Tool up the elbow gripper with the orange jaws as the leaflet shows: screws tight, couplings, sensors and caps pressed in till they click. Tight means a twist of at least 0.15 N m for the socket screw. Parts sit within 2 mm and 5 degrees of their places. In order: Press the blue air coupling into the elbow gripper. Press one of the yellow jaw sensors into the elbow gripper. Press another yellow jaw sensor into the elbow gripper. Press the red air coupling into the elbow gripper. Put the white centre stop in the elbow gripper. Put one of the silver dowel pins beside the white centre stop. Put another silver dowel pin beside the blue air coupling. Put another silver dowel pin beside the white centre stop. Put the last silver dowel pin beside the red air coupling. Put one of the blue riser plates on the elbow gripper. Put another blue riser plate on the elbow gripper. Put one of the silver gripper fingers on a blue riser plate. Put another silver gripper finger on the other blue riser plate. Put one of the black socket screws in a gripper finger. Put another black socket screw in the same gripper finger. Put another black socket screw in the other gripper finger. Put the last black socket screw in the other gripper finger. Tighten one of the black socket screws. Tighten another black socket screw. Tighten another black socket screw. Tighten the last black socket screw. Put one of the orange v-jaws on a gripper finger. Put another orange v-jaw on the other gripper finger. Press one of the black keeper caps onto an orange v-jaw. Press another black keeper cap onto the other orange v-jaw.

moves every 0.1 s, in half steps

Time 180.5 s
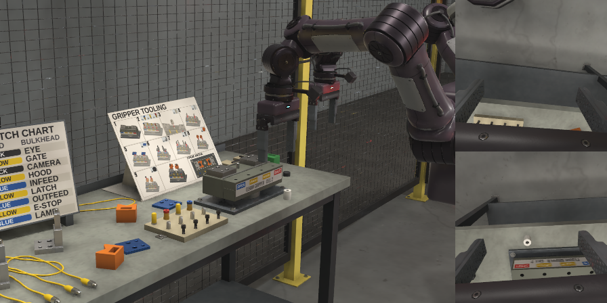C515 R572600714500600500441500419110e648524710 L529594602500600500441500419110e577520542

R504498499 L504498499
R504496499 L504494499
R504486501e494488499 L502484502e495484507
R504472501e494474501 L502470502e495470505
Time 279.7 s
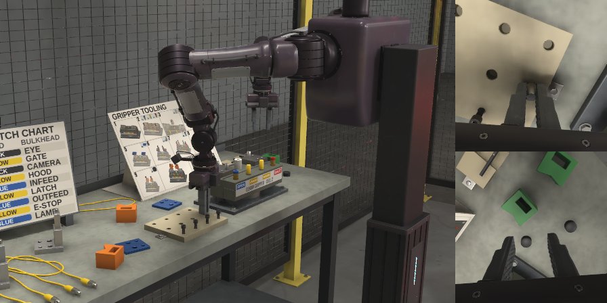C515 R532626811500600500599500512038e600529796 L485659689500600500539500592010e472546630

L505434505500504500500
L513416516500508500500
L526408535500512500500
L536410554498516500500e499458555
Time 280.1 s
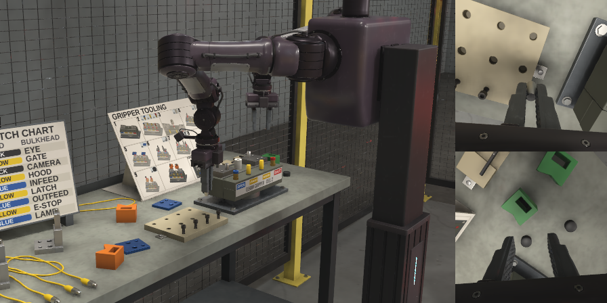C515 R532625811500600500599500512038e600529796 L487642693500600501544499590010e472539629

L546424572498520500500e500458578
L554438583498520500500e505470591
L558452590500522500500e516466605
L562464593500522500500e528458613
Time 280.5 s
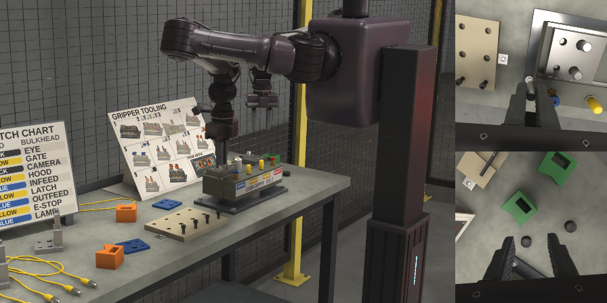C515 R532626811500600500599500512038e600529796 L498628711500600500558500582010e473531648

L563470595500522500500e533472608
L562478593502522500500e539488600
L563484595502522498500
L561488596502520500500
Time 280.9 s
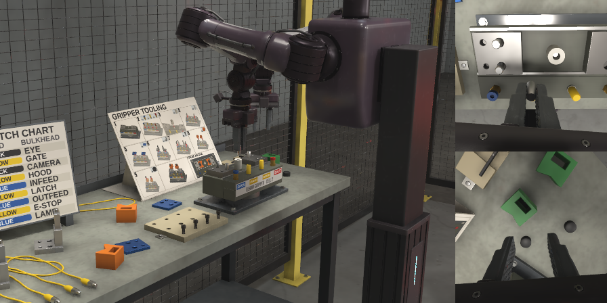C515 R532626811500600500599500512038e600529796 L512623733500600499571500571010e482526672

L558498590502518500500
L554510583500516500500
L545522566502512500500
L532532544502506500500
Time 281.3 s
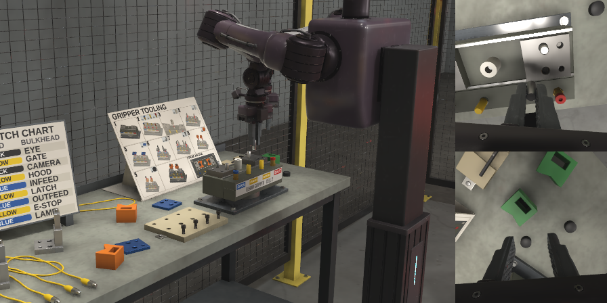C515 R532626812500600500599500512038e600529796 L524625752500600499579500562010e495529689

L517534523502504500500
L506528507
L502516498
L500504498
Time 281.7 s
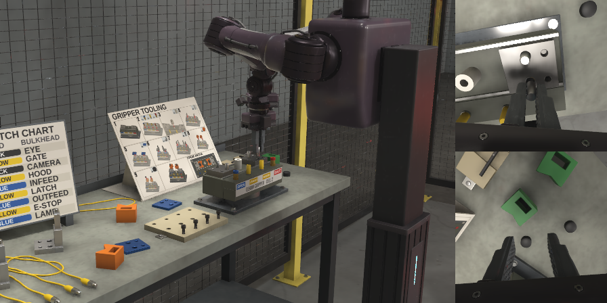C515 R532626811500600500599500512038e600529796 L527631755500600500580500560010e498533693

hold
hold
L501498496
hold
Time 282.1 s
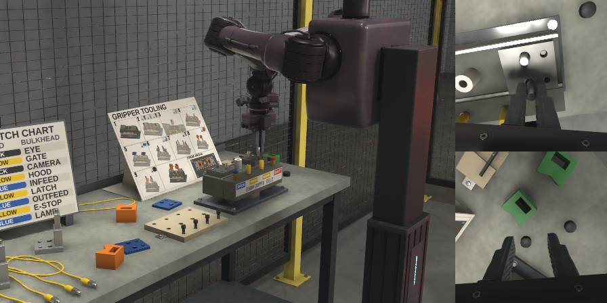C515 R532626811500600500599500512038e600529796 L527632756500600500580500560010e498533693

L499500496
L499504494
L499508494
L499508494
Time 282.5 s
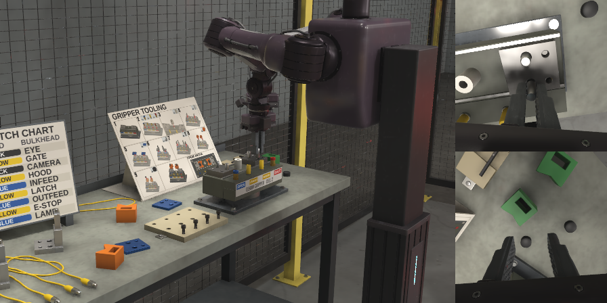C515 R532626811500600500599500512038e600529796 L526633755500600500580500560010e498534693

L501508496
L501510496
L501510496
L501508496
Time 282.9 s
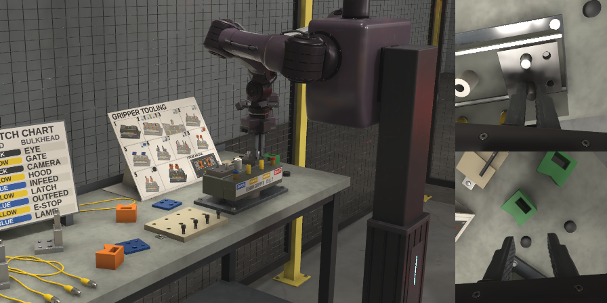C515 R532626811500600500599500512038e600529796 L526635755500600500580500560010e498535693

L501508496
L499508496
L499506496
hold
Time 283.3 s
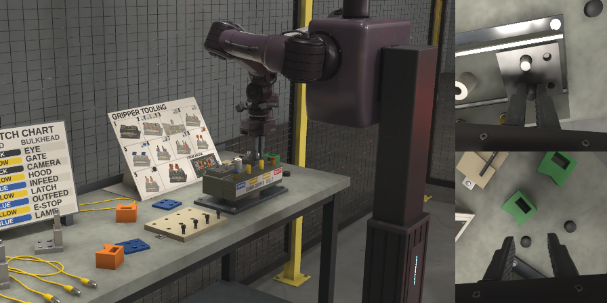C515 R532625811500600500599500512038e600529796 L526637755500600500580500560010e498536693

hold
hold
L500498498
hold
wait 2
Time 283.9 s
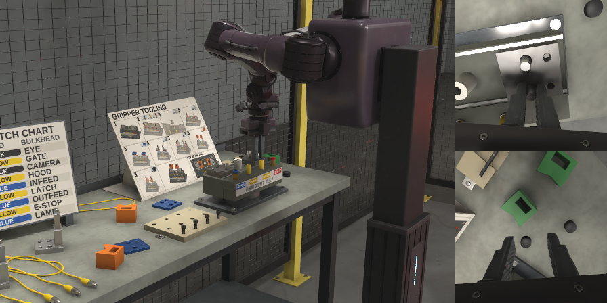C515 R532626811500600500599500512038e600529796 L526637755500600500580500560010e499536693

L499500496502500500516
hold
hold
hold
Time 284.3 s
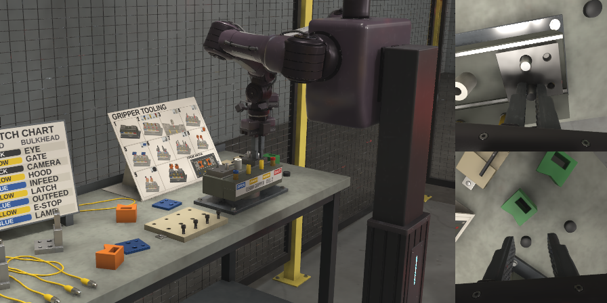C515 R532626811500600500599500512038e600529796 L526637755501600501580499560010e498536693

hold
L502498498
L502490498
L501476496498500502500
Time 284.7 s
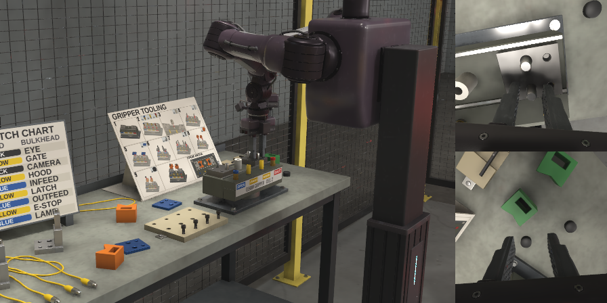C515 R532626811500600500599500512038e600529796 L526635755500600500580499560026e498536693

L496464493498500502540
L485458487500498500540
L464464477500496500540
L436476460500494500535
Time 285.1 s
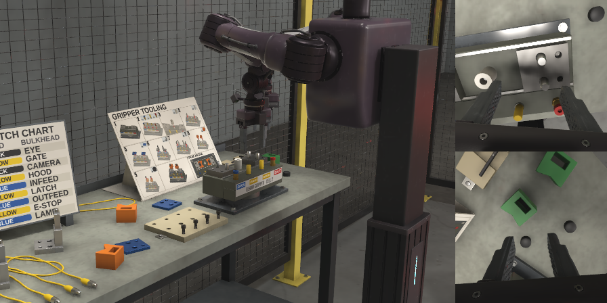C515 R532626811500600500599500512038e600529796 L520628752499600500579500562076e495531689

L414486451500492500500
L398494444500488500500
L395502438500486500500
L395506438500484500500
